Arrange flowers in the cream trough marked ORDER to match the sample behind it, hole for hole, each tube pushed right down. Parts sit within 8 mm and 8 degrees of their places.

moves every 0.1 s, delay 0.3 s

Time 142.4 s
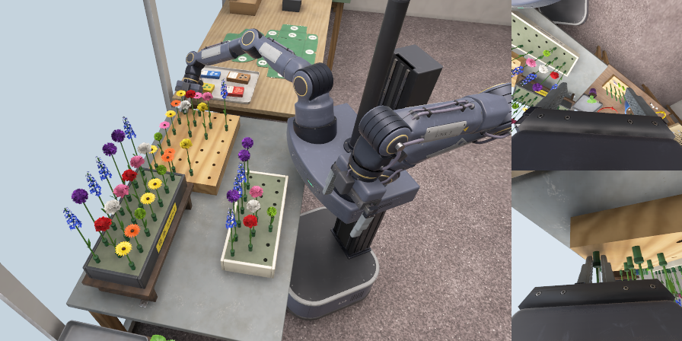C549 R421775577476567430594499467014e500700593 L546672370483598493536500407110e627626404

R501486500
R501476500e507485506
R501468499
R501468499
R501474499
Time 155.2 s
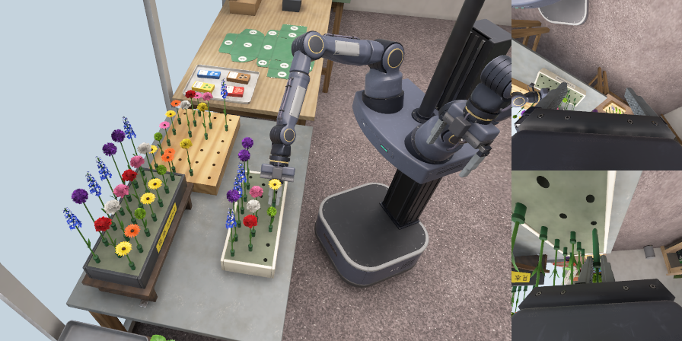C549 R515757438487567427598500483013e545672541 L618672411483598493536500407110e700627446

R500520501
R500525501
R500526501
R501524501500500500500
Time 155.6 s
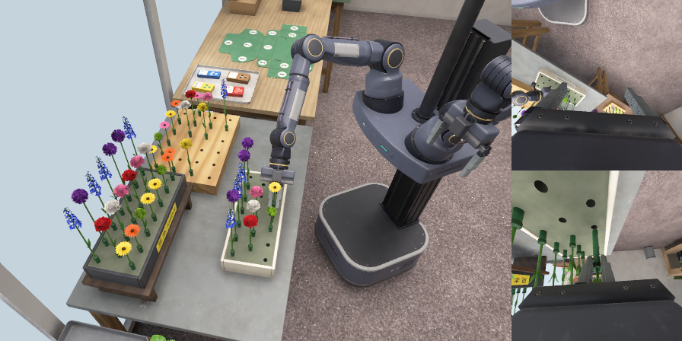C549 R515761437487567427598501483013e545674540 L618672411483598493536500407110e700627446

R500518501
R501512501
R500507502500500500512
hold
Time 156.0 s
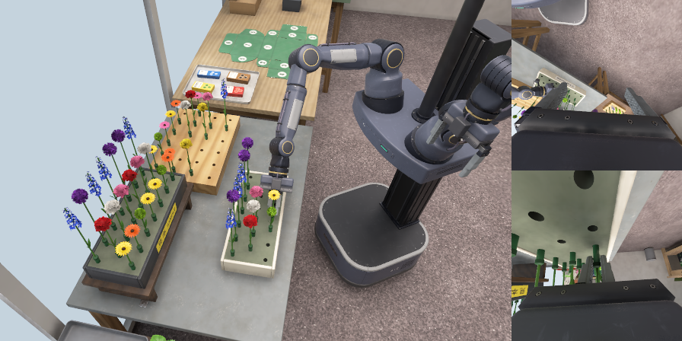C549 R515771437487567427598501483013e543683539 L618672411483598493536500407110e700627446

hold
R501500501
hold
hold
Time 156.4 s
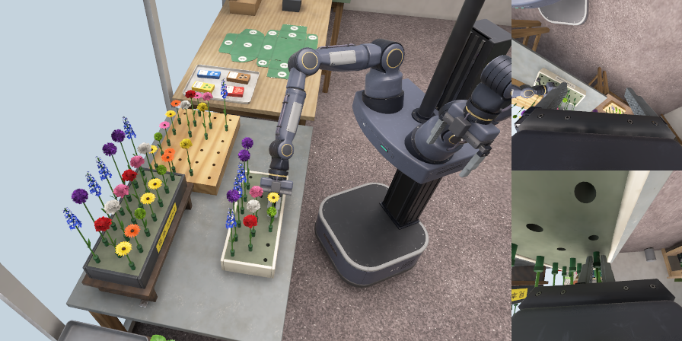C549 R515774437487567427598501483017e543687539 L618672411483598493536500407110e700627446

hold
R501499501
hold
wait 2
R501494506
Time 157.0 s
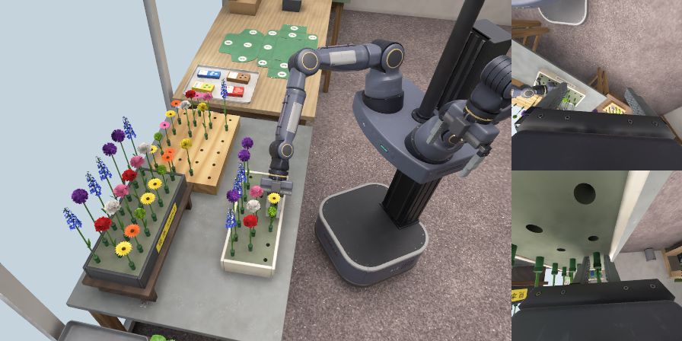C549 R515774437487567427599501483025e543687539 L618672411483598493536500407110e700627446

R502489512
R504479523
R505472532
R501472543500503500500
R497479549501506499500
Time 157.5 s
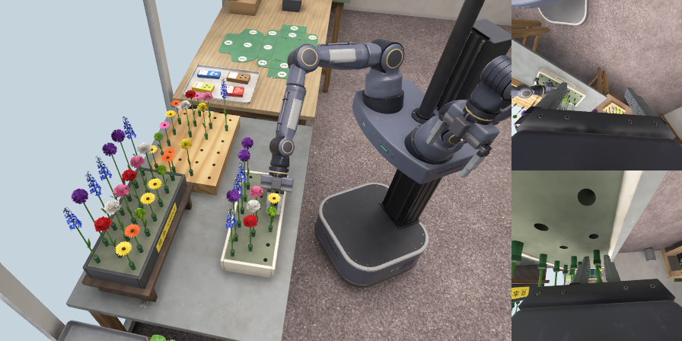C549 R516771440487567427598501483025e543684541 L618672411483598493536500407110e700627446

R491488554501508499500
R487494555502509499500
R484497555502510499500
R482497555502511498500
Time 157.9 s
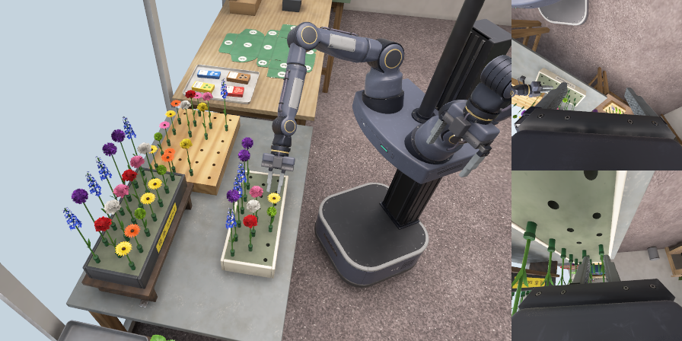C549 R516761458483568429597500477025e542671554 L618672411483598493536500407110e700627446

R481498555501511498500
R481499554501511498500
R480499554502512499500
R480499553502512499500
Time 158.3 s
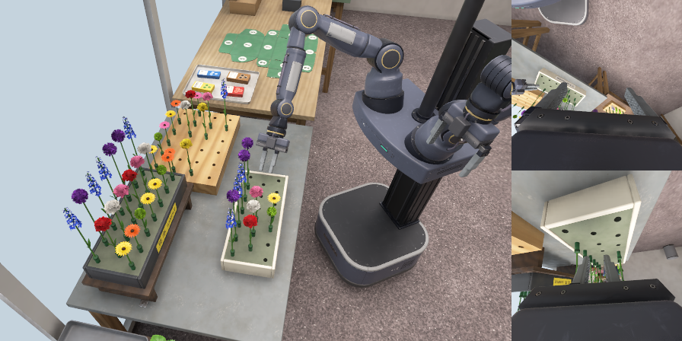C549 R509760480474570434593499463025e544665570 L618672411483598493536500407110e700627446

R480499553501511499500
R480499555501512499500
R481498554502512499500
R480499555502513499500
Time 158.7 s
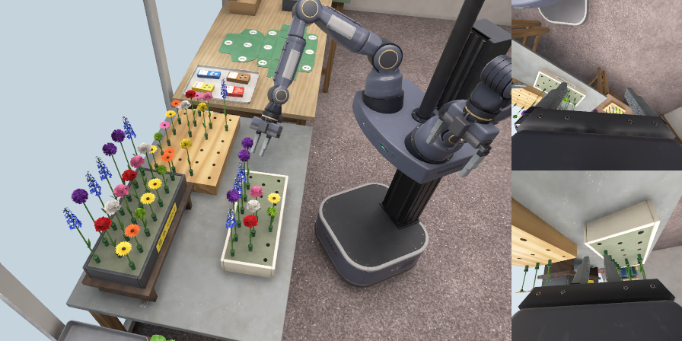C549 R501760502465572440585498448025e547661583 L618672411483598493536500407110e700627446

R480499554501512500500
R480499555501513500500
R481499553501512500500
R479500554501513500500
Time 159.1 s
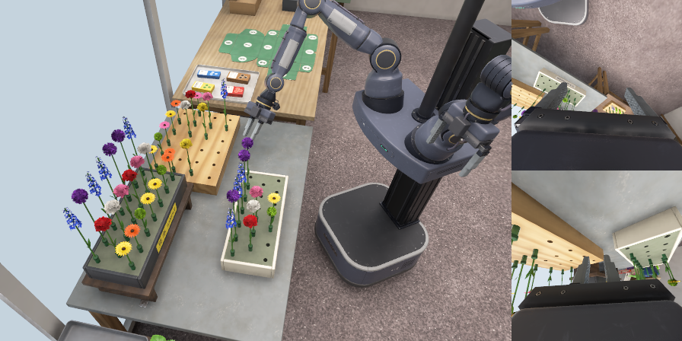C549 R493760525456574448575498434025e551659594 L618672411483598493536500407110e699627446

R479502549501512500500
R479504543501511501500
R483507527500507501500
R487508513500504500500
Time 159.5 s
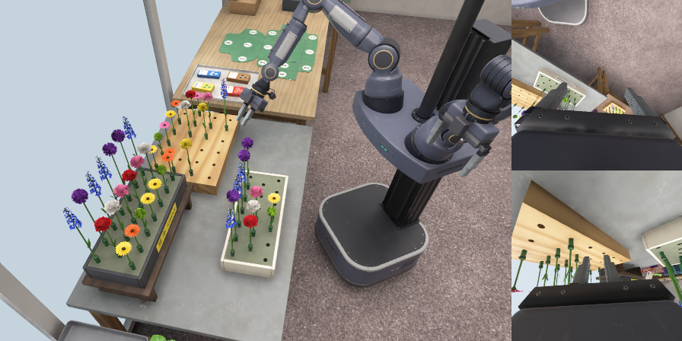C549 R484760547448574458562499422025e556659604 L618672412483598493536500407110e699627446

R494505503
hold
hold
hold
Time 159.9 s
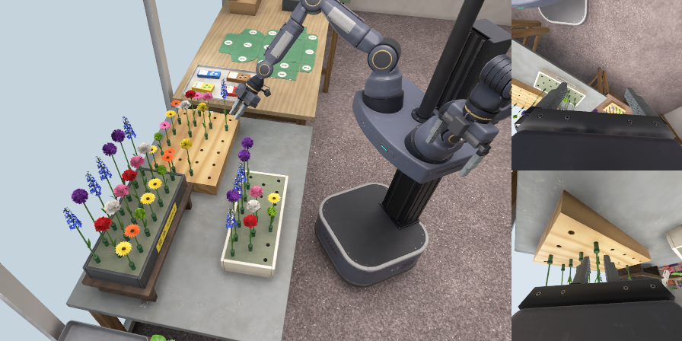C549 R477763557444574463555500417025e556662607 L618672412483598493536500407110e699626446

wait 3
R501499499
hold
R501499499
hold
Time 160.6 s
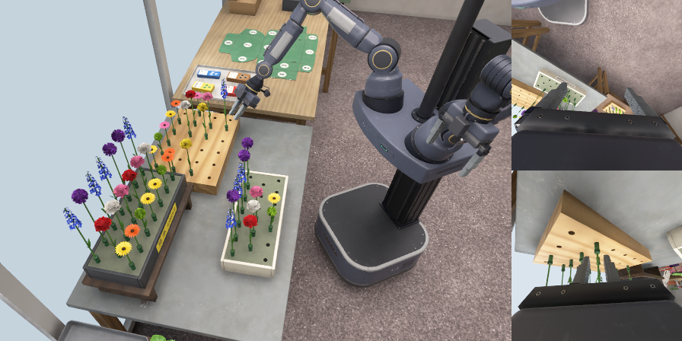C549 R477763557444574463555500417025e556662606 L618672412483598493536500407110e699627446

hold
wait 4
R495508495
R488518491
R483524488
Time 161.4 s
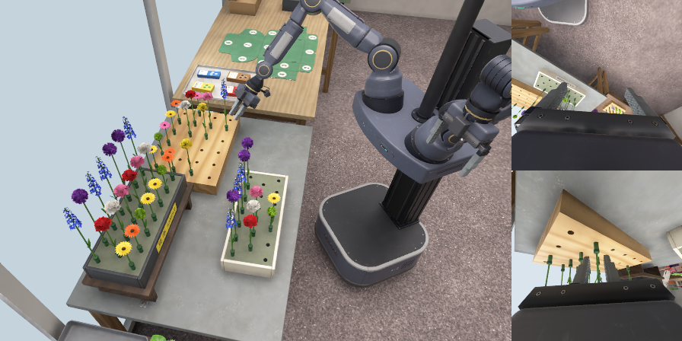C549 R477763556444574463555500417025e556662606 L618672412483598493536500407110e699627446

R483523489500500501490
R487517491
R493510495
R498503498
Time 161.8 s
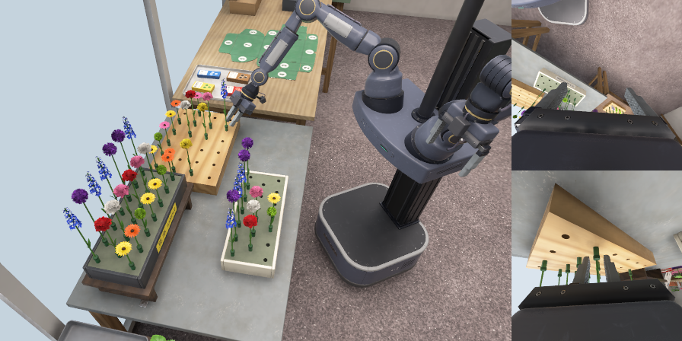C549 R471772552444574463555500417025e550671602 L618672412483598493536500407110e699626446

hold
hold
hold
hold
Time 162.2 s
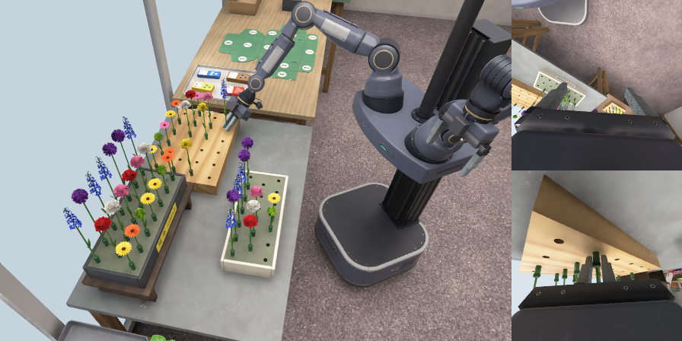C549 R469775551444574463555500417015e548674601 L618672412483598493536500407110e700627446

hold
R501499500500500500497
hold
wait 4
R501494500
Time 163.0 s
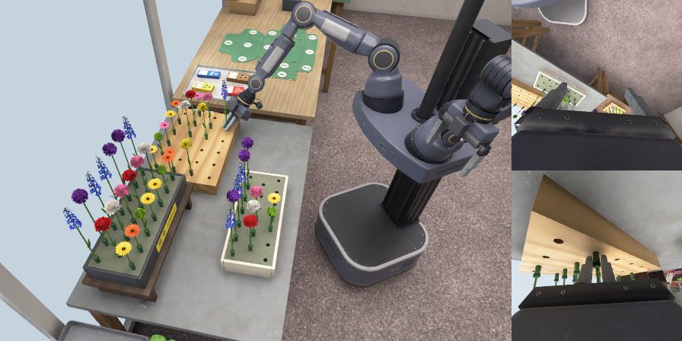C549 R469775551444574463555500417014e548674601 L618672412483598493536500407110e699627446

R501486500
R500476500
R500468501
R500468501
R501475500
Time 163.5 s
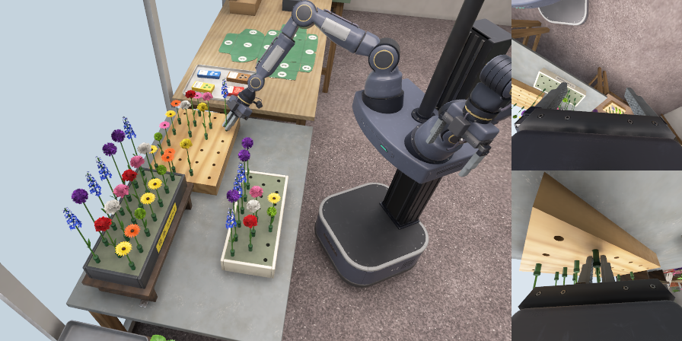C549 R469773551444574463555500417013e549672600 L618672412483598493536500407110e700627446

R501484500
hold
hold
hold
